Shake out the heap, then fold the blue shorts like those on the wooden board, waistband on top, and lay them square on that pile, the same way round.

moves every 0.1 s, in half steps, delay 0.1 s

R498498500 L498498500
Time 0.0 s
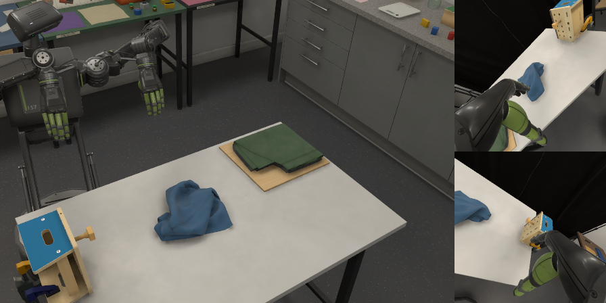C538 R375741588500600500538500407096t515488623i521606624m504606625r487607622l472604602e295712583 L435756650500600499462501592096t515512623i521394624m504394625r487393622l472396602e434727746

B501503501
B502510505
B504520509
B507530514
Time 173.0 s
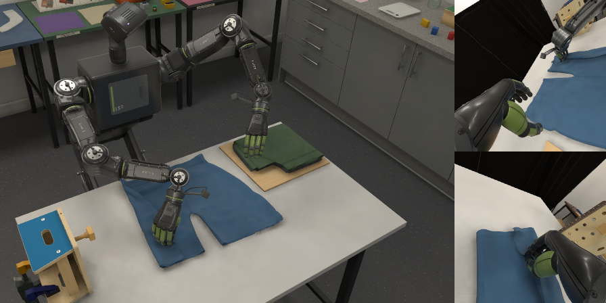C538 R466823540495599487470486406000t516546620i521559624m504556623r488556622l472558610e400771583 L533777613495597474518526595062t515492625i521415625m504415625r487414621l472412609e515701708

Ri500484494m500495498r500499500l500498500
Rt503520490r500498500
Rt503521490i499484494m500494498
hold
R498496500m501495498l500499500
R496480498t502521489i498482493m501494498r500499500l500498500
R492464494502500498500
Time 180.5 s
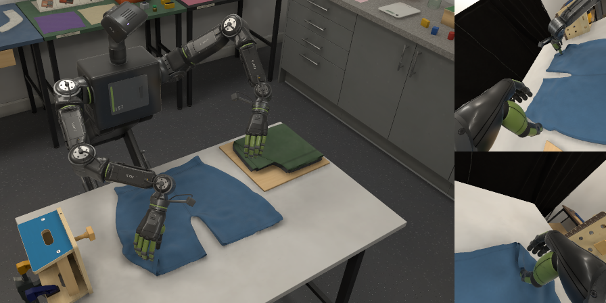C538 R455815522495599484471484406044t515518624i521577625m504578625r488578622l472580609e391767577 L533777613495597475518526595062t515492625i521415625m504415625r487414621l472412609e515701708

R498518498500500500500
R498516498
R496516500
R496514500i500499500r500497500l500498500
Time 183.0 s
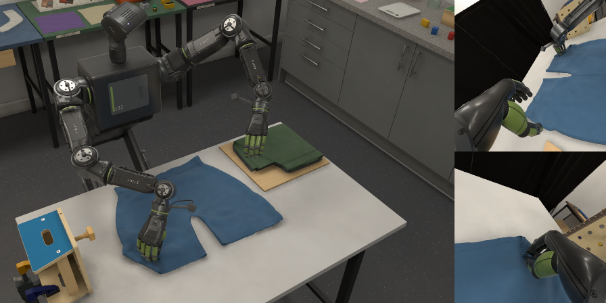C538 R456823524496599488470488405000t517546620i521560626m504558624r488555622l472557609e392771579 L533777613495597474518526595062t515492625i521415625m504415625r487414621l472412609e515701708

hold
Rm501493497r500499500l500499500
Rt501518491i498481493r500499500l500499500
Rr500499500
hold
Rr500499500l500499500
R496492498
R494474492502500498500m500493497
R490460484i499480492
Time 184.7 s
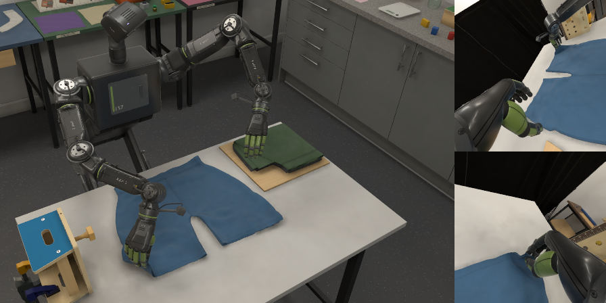C538 R449813509498600493470493405000t517547621i520561626m504557624r488553622l472554609e391764576 L533777613495597475518526595062t515492625i521415625m504415625r487414621l472412609e515701708

R479520463502496500500
R483524469502496500500
R487522478
R490518486
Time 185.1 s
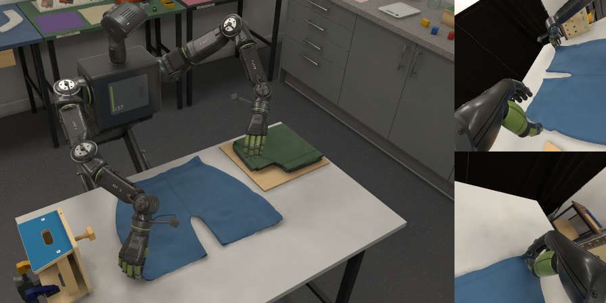C538 R446818502498600496473495404000t517547621i520561626m504557624r488553622l472554609e394764578 L533777613495597475518526595062t515492625i521415625m504415625r487414621l472412609e515701708

R494512490
R492508492498500500500t502517492i500481493
R494502492496498500500t500509497i500486496m500496499r500502500l500502500
R494498492496498500500t499494502i500496498m500502500r500507500l500507500
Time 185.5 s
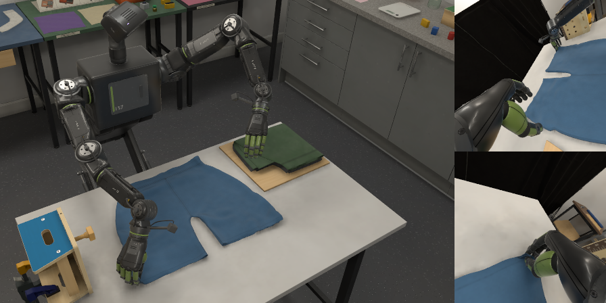C538 R445821499498600495473495404000t517546621i522560626m504557624r488553622l472555609e397765579 L533777613495597474518526595062t515492625i521415625m504415625r487414621l472412609e515701708

R494496492496498500500t498487503i499500499m500504501r500508500
R494496492496498500500t498483503i499504499m500508501r500508500l500509500
R494498492496498500500t499485502i500506500m500506501r500506500
R496498494496498500500i500507500m500506500r500507500l500507500
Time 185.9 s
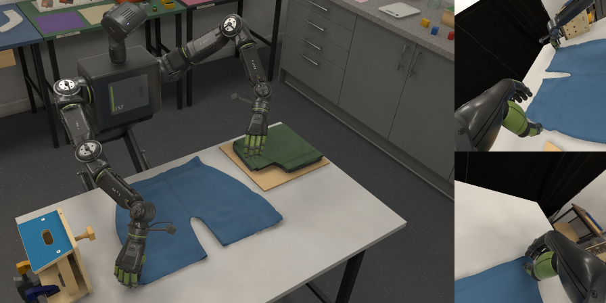C538 R444821496498600492475492404015t515532624i521561625m504562625r488562621l472564609e397765579 L533777613495597475518526595062t515492625i521415625m504415625r487414621l472412609e515701708

R496496494496500502500t500496500
R496496496496500502500t500496500i500506500m500505500r500506500l500506500
R496494500496498500500m500504500
R496492502496496500500t500495500i500505500m500505500r500505500l500506500
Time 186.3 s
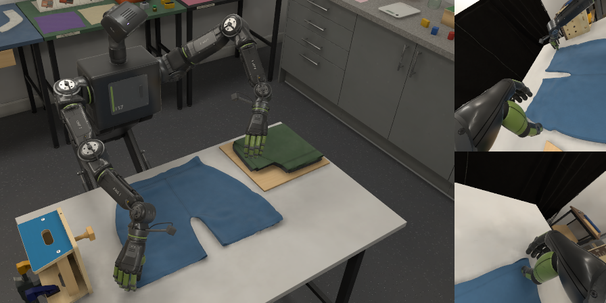C538 R444821495497599489476489404029t515525624i521568625m504568625r488569622l472571609e399764580 L533777613495597475518526595062t515492625i521415625m504415625r487414621l472412609e515701708

R498482504494492500500
R500470510492488500500t500495500i500505500m500505500r500505500l500505500
R501460516490486502500
R505456520492484500500t500496500i500503500m500504500r500504500l500503500
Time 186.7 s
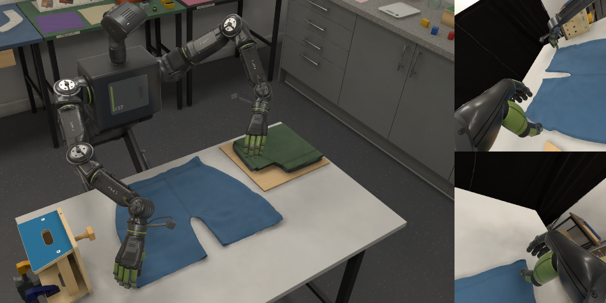C538 R444816496497599484483483403039t515520624i521574625m504574625r488574622l472577609e390765576 L533777613495597475518526595062t515492625i521415625m504415625r487414621l472412609e515701708

R507454524496480500500i500502500r500502500e453482483
R507452528498476500500t500497500i500502500m500503500r500502500l500503500
R507452534500476500500
R507452542500476500500t500498500i500503500m500502500r500503500l500503500
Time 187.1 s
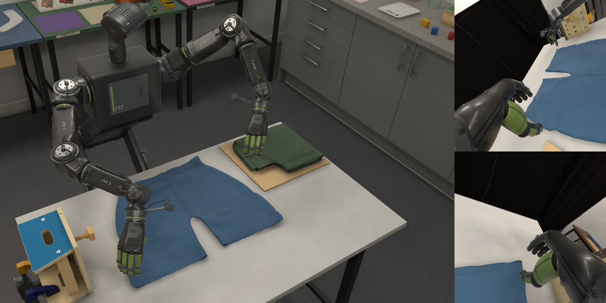C538 R446807501500598480499480402046t515517624i521577625m504577625r487577622l472580609e379762572 L533777613495597475518526595062t515492625i521415625m504415625r487414621l472412609e515701708

R512448548500474500500i500502500r500502500
R512446552500474500500t500497500i500503500m500502500r500503500l500502500
R514446558500476498500
R512454552500480498500
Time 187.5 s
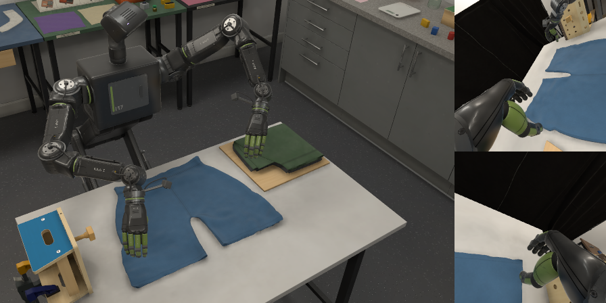C538 R449796512503598480517479404051t514514624i521580625m504579625r487580622l472582609e370759570 L532777613495597475518526595062t515492625i521415625m504415625r487414621l472412609e515701708

R505474528500488500500
hold
hold
hold
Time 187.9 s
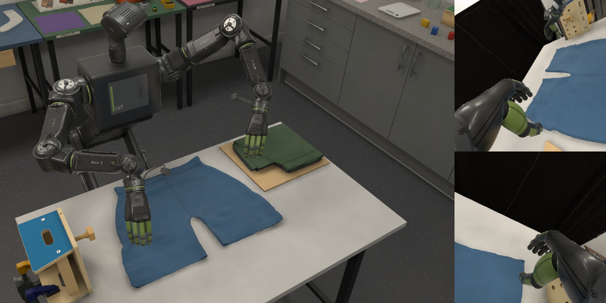C538 R450792517505598480524479405052t514513624i521580625m504580625r487581622l472583609e366758570 L532777613495597475518526595062t515492625i521415625m504415625r487414621l472412609e515701708

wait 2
L500496502
L508490506496496498500
L522482511490492496500
L535476519486490494500
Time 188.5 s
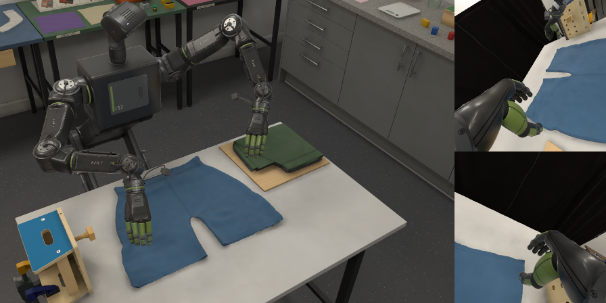C538 R450792517505598480524479405052t514513624i521580625m504580625r487581622l472583609e366758570 L534776613496596473517527595062t515492625i521415625m504415625r487414621l472412609e515701709

L545470527484486493500
L553466534480482491500e506518560
L559466538476480489500e506528570
L563468544474478489500e508540578
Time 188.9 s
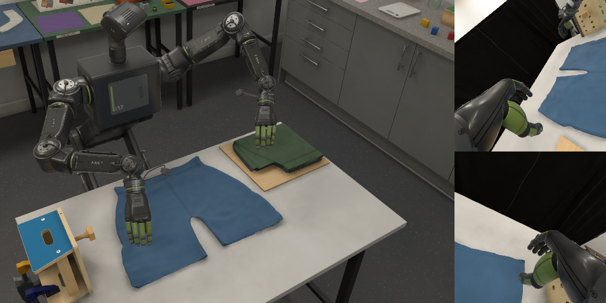C538 R450792517505598480524479405052t514513624i521580625m504580625r487581622l472583609e366758570 L544770618505592461508538592062t515492625i521415625m504415625r487414621l472412609e517704721

L562472548474474491500e509552580
L558480548474474491500e507564580
L547490545476474493500
L539498537478476497500
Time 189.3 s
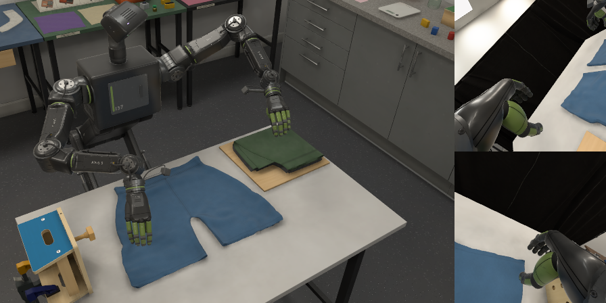C538 R450792517505598480524479405052t514513624i521580625m504580625r487581622l472583609e367758570 L559764628520582446495556583062t515492625i521415625m504415625r487414621l472412609e518715739

L527508527478478499500
R498498500 L514514514480482501500
L500518498484486503500
Re502500502 L488520484486490504500e504602506
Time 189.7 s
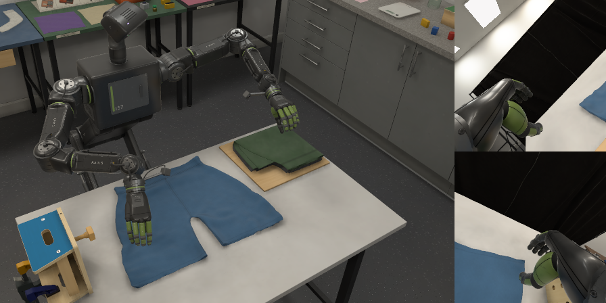C538 R451792517505598480524479405052t514513624i521580625m504580625r487581622l472583609e367758570 L566765634531572437483569570062t515492625i521415625m504415625r487414621l472412609e519736750

L475518473488494504500e506606490
Re502492498 L467514463490498504500
L459508455492502504500
L457504455494504502500
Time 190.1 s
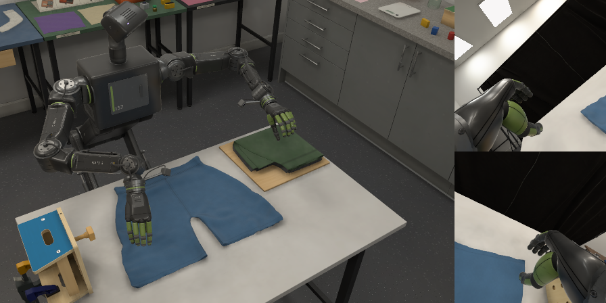C538 R451792517505598480524479405053t514513624i521580625m504580625r487581622l472583609e367757570 L562770629531567432476574563062t515492625i521415625m504415625r487414621l472412609e520758749

L457496455494506502500e503558462
L461496459496506502500e501552464
L465494467498506500500e501536470
L473494479498506500500e501522480
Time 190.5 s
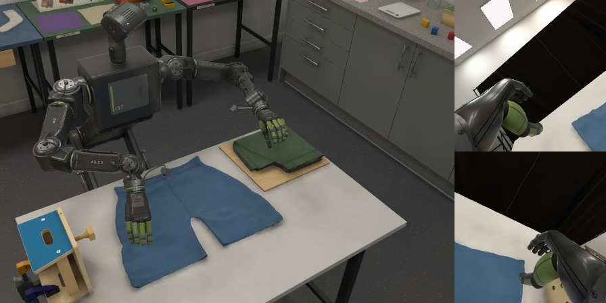C538 R451791517505598480524479405053t514513624i521580625m504580625r487581622l472583609e366756570 L554770619527565429477576561062t515492625i521415625m504415625r487414621l472412609e521771741

L484494489e502512488
hold
hold
hold
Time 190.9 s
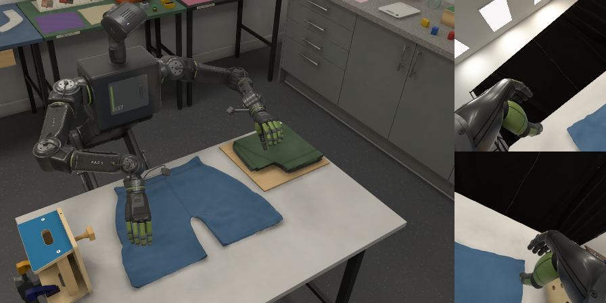C538 R451792517505598480524479405053t514513624i521580625m504580625r487581622l472583609e366757569 L550770615525565428478576561062t515492625i521415625m504415625r487414621l472412609e521774738

hold
B504500500
B512500500
B519500500
B519500500
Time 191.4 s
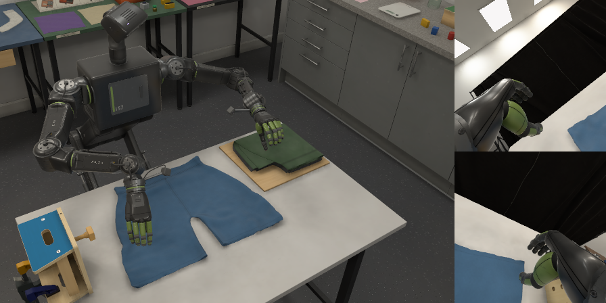C538 R451791516506598480524479405053t514513624i521580625m504580625r487581622l472583609e368757568 L551769614525564428479577561062t515492625i521415625m504415625r487414621l472412609e523774736

hold
hold
hold
hold
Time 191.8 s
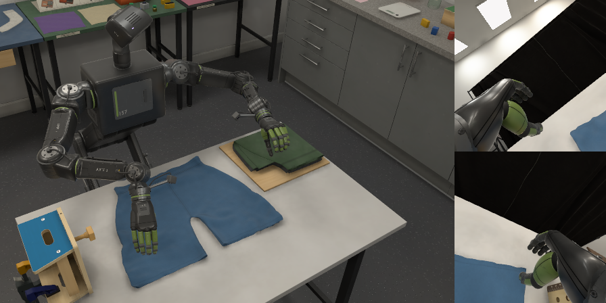C538 R455793510505598481524480405053t514513624i521580625m504580625r487581622l472583609e370757563 L555770608525565428478576561062t515492625i521415625m504415625r487414621l472412609e525774732

hold
hold
hold
L496496502
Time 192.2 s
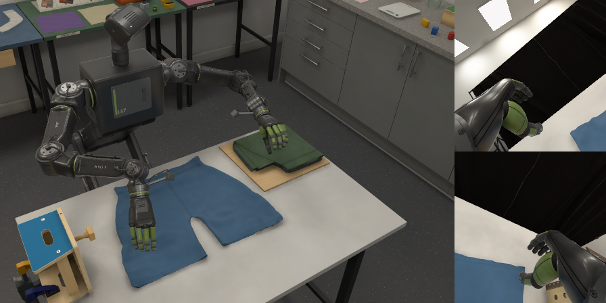C538 R455792511505598480524479405053t514513624i521580625m504580625r487581622l472583609e371757564 L554770610525565428478576561062t515492625i521415625m504415625r487414621l472412609e525774732

hold
hold
R503490524502486500500 L500502494504504500500i500501500
R509482546502474502500 L506508486508506500500r500501500l501501500
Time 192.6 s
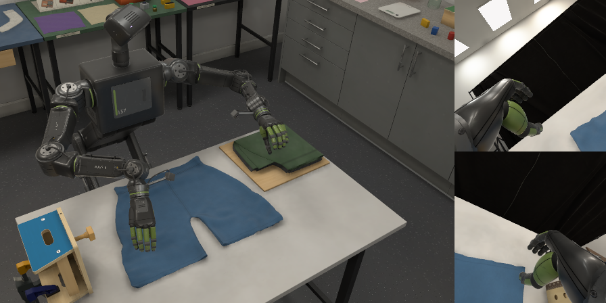C538 R454791511505598480524479405053t514513624i521580625m504580625r487581622l472583609e370757564 L554770610525564428478576561062t515492625i521415625m504415625r487414621l472412609e525774733

R510480556502470504500 L508506486510506500500t500496500i500503500m500501500
R510482558502468502500 L508508488510508500500t500498499i500501500
R512484560504468502500 L508508490510508500500t500496500i500503500m500502500
R512486560504470502500 L506508488510506500500t501500500i500500501m501500500r500501500l500501500
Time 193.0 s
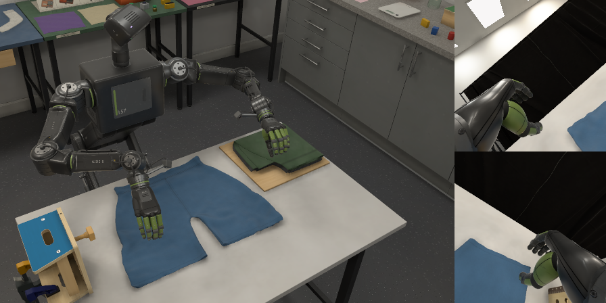C538 R457788523507598483545481413053t514513624i521580625m504580625r487581622l472583609e366756563 L556772606521570431482572567058t515489625i521417625m504415625r488415621l473413610e528769730

R512486560504470502500 L506510486510506500500t500501500i500499500m500501500
R512488562504468502500 L506510486510508500500t500501500i500499500r500501500
R512490562502468502500e494492500 L506508488510508498500r500501500e507490482
R512492564502470502500e496490500 L504510488510506498500t500499500r500501500l500501500e507494478
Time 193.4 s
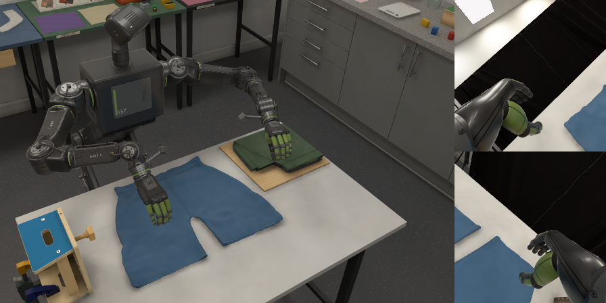C538 R460786537509599488565485425053t514513624i521580625m504580625r487581622l472583609e363755563 L557775603517575436486566574058t515490624i521417625m504416625r488416621l473414610e530766725

R512494566504470504500 L504510486510506500500i500501500m500501500
R514494568504468504500 L504510486510508500500m501500500r500501500
R514494568504468502500 L506512486510508500500t500495500i500503500m500501500
R514496568504470502500 L506512486510508500500t500499500i500501500m500500501r500501500l500501500
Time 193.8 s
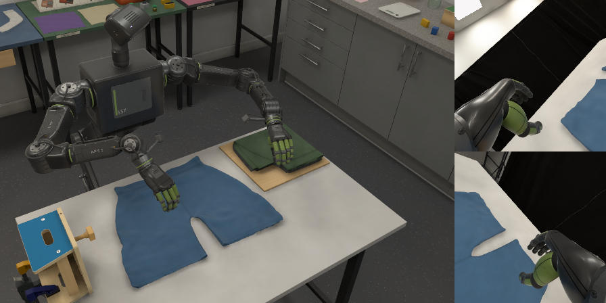C538 R464785551509599492581488442053t514513624i521580625m504580625r487581622l472583609e363754563 L559778600514579441491560579057t515489624i521417625m504417625r488417622l473415610e531766720

R514496570504470502500 L504512486510508500500t500495500i500502500m500502500r500501500
R514496570502468502500 L502510486510506500500t499500500m500501500r500501500
R514500574502470504500 L504512486510506500500t500501500i500501500m500502500r500501500
R514502578502474504500 L504512486510508498500t500502500r500501500l500501500
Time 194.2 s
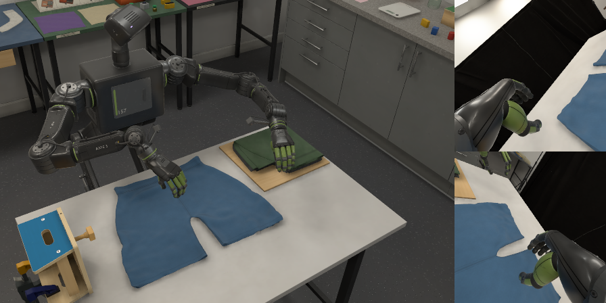C538 R467784566508600496592491463053t514513624i521580625m504580625r487581622l472583609e366754563 L560782597511584447495554584051t515485624i521420625m504418625r488418622l473416610e532767714

R517504582500474506500 L504514486510508498500t500501500m500501500r500501500
R519508585500474506500e542494503 L502514486510506500500
R519510587500474506500 L502512486510506498500
R519510589500474506500 L502512488508506496500
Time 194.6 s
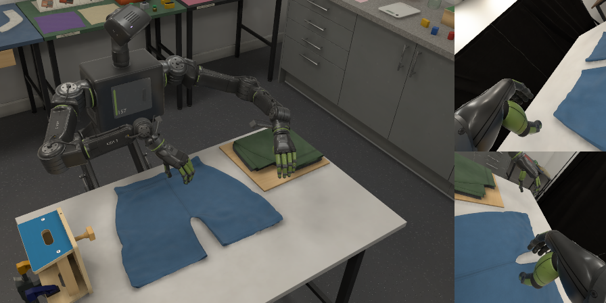C538 R471786585504600498598495483053t514513624i521580625m504580625r487581622l472583609e374754564 L561786594508588453501548588052t515487624i521420625m504419625r488419622l473417610e532769707

R519514591502476506500 L502512486508506496500
R519516591502476506500 L500516486508506496500
R517518590500474504500 L500516486510506496500
R517518588500474504500 L500516486510506496500
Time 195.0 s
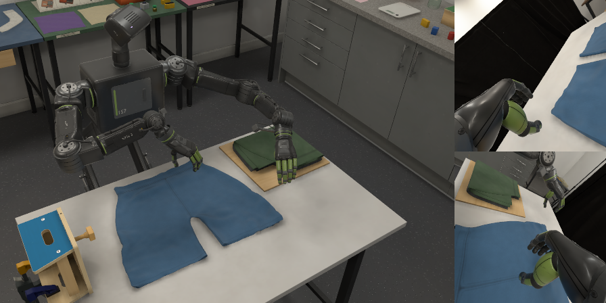C538 R476789605500600499600500502053t514513624i521580625m504580625r487581622l472583609e386754566 L562789591508590458506542591052t515487624i521420625m504420625r488419622l473418610e532769701

R517520584500474506500 L500514486508508496500
R516520578500474506500 L500516488508508496500
R514520572500474504500 L500516486508506496500
R512520568500476504500 L500518486508506496500
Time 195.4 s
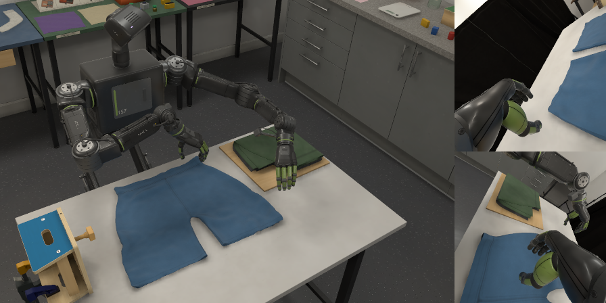C538 R480794623495600498597505522053t514513624i521580625m504580625r487581622l472583609e399756571 L562794588509593464513535593052t515487624i521420625m504420625r488419622l473418610e532769695

R510520562500482504500 L500518486510506496500
R510522556500486504500e539506525 L500518486510506496500
R508526552500488504500e537504525 L500518486508506496500
R508526550498488504500e537508527 L498518488508506496500
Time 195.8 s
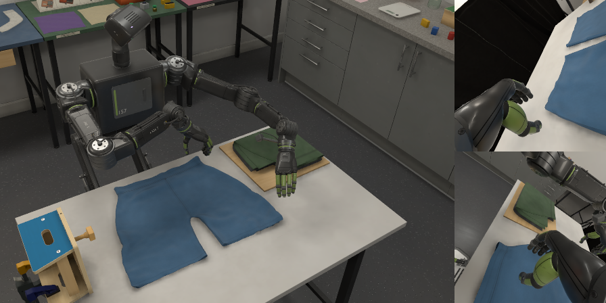C538 R482798635492600497593508535053t514513624i521580625m504580625r487581622l472583609e408758577 L563798586510595469517529594052t515487624i521420625m504420625r488419622l473418610e530769688

R508528548498490504500 L498520488508506496500
R507530544498490502500 L500518486508506496500
R505534540498488502500 L498520486510506496500
R503530536498490502500 L496518488508506496500
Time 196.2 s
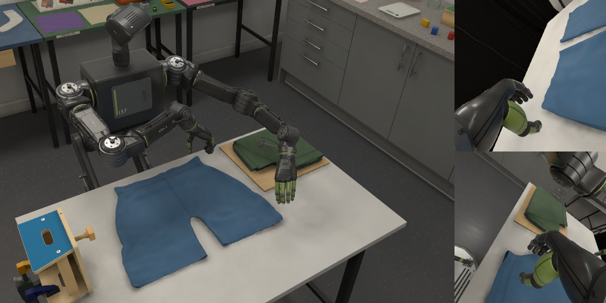C538 R484806647489599495589512544053t514513624i521580625m504580625r487581622l472583609e416761583 L563804582511596475523522595052t515487624i521420625m504420625r488419622l473418610e529769681

R501518522500494502500 L498508492504504496500
hold
hold
hold
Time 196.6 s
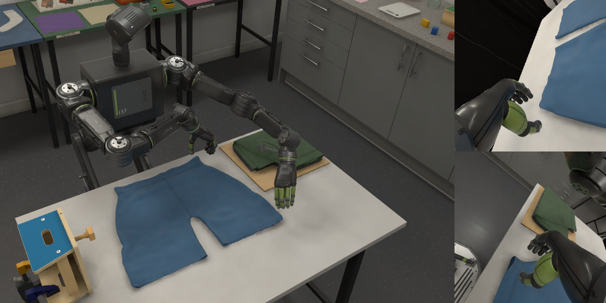C538 R485811652487599494586514548053t514513624i521580625m504580625r487581622l472583609e419763586 L563807580512597479527518595052t515487624i521420625m504420625r488419622l473418610e527768676

hold
hold
L496496502
L494496502
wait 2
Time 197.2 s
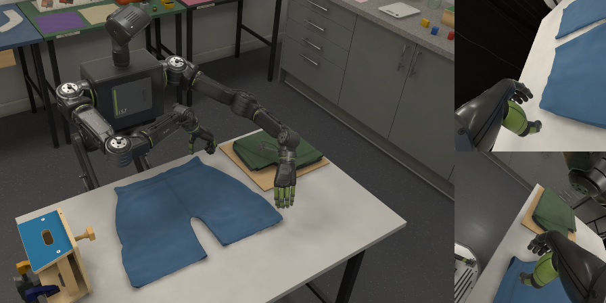C538 R485811652488599494586514548053t514513624i521580625m504580625r487581622l472583609e419763586 L563807581512597478527518595052t515487624i521420625m504420625r488419622l473418610e527768677

hold
R496502500t501501500i500499500 L496502498500502500500r500501500
R494508500500500498500r500499500l500499500 L494510498502504500500t500499500i500501500
R492512500 L492514496502504500500m500501500
R492512500t500502500 L492514496502504498500r500501500l500501500
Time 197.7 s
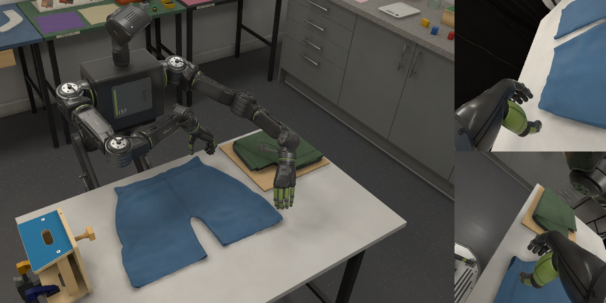C538 R485811652488599494586514548052t515513624i521580625m504580625r487581622l472583609e418764586 L563808580512597479528517595052t515487624i521420625m504420625r488419622l473418610e527769676

R492514500500498498500t500501500m500499500 L492516496500506498500
R492516500t500501500r500499500 L492518496500506500500t500499500i500501500
R492518502i500499500 L492520494502504500500m500501500
R492516502502500500500i500500501l500499500 L490520494502504500500t500499500r500501500
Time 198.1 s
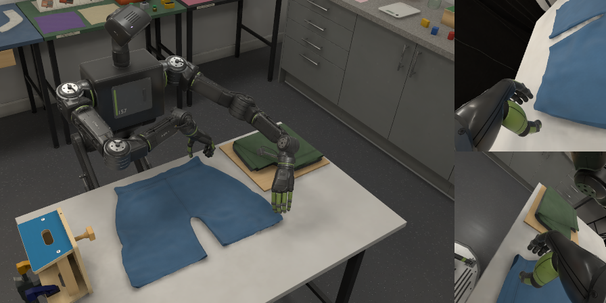C538 R484815652489599494586513549050t515515624i521580625m504579625r487580622l472582609e417766585 L561812579511597479532516593050t515486624i521421625m504420625r488420622l473418610e525770673

R492516500502500498500i500499500m500499500 L490520494502504498500
R492516500r500499500 L492520496502504498500t500499500i500501500l500501500
R492516502 L492518496500504500500m500501500
R492514502500498498500t500501500 L492516496500504500500t500499500r500501500
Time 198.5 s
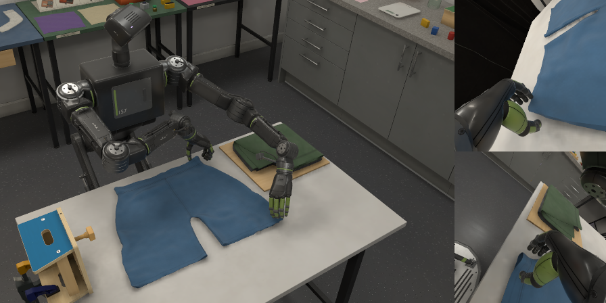C538 R482819652490599495586511549049t515515624i521579625m504579625r488579622l472581609e416769585 L560818578511597480535515593049t515485624i521421625m504421625r488421622l473419610e523771670

R494512500t500506500i500497500m500499500 L494514498502504498500
R494508498t500501500i500499500e494518502 L492510498502504498500
R496504500 L494504498500504500500
hold
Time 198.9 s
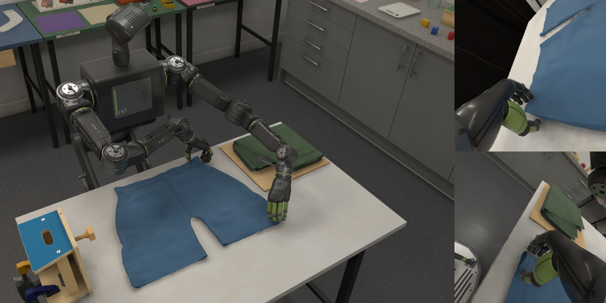C538 R481822652491599495586511550044t515518624i521577625m504578625r488579622l472581609e414772585 L559821577511597481538514592048t515485624i521422626m504422625r488422622l473419610e522772668

L496500500500500500500
hold
Lt501498500
Rr500497500l500497500 L498500502t500499500r500504500l500504500
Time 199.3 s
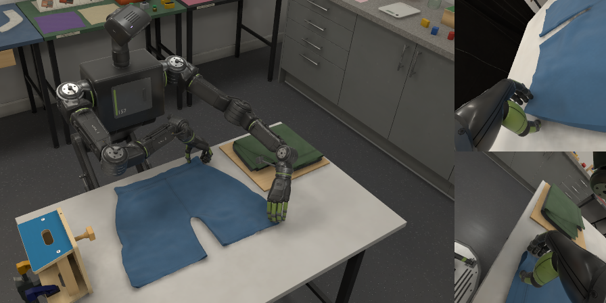C538 R482823652491599495586511550046t515516624i521577625m504578625r488579622l472581609e414773585 L559821577511598481538514591048t515485624i521422626m504422625r488422622l473419610e521772667

R498498500502500498500t500506500i500497500m500498500 L498502502502500500500t501493499i500504499m500502499r500506500l500506500
R498500500t500504500i500496500m500495500r500496500l500495500 L498502502504500498500t501485498i500508499m500504499
R498500500502500498500t500509499i500496500m500497500r500497500 L498502502504500498500t502476495i500512498m500507499r500503500l500503500
R500500500t500503500i500496500m500496500r500496500l500496500 L496500502502500498500t502476494i500512498m500508499r500503500l500503500
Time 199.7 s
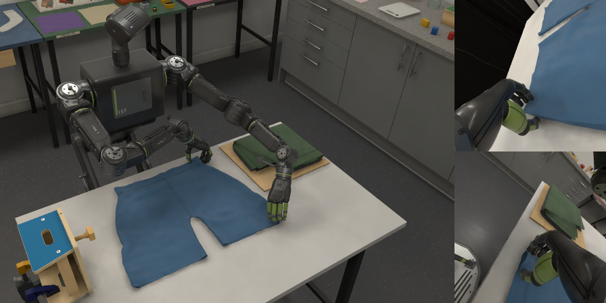C538 R482823652492600496586509550039t515520624i521574625m504574625r488575622l472577609e414773585 L559822577512598483538512592034t515476623i521428625m504425625r488427622l473425610e521771666

R500500502500500496500t500505500m500498500r500494500l500495500 L498498504504500498500t502482495i500512498m500509499r500505500l500505500
R500500504500500496500t501512497i500493499m500496499r500494500l500495500 L498496506504500498500t501490497m500507499r500506500l500507500
R500500502502500498500t500503500i500498500m500499500r500495500l501495500 L498496504504500498500t500497500i500506499m500506499r500507500l500507500
R500498502502500498500t501512497i500493499m500495499r500496500l501496500 L498498504504500498500t499500501i500504500m500504500r500506500l500506500
